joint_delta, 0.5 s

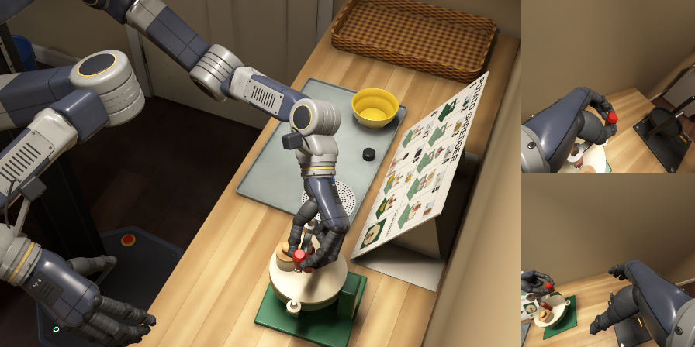R joints -19 103 83 104 -51 -100 -37, 525 -320 1219, 31 59 -74, 88 -47 -1, 96, tips 15 -12 123, 21 106 124, 4 106 125, -13 107 122, -28 104 102. L joints -3 64 -25 43 59 -61 19, 681 -81 1089, -20 -70 -69, -97 23 5, 15, tips 15 -31 124, 24 -61 125, 5 -61 125, -10 -43 56, -22 -42 50. Torso joints 667. Base. Camera 917 -597 1997, -33 55 -77, 87 48 -3

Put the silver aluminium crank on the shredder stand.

R501500500499500500500500 L495503501487499510494486t503474490i498515495m500512494r500501500l501501500 B500500500
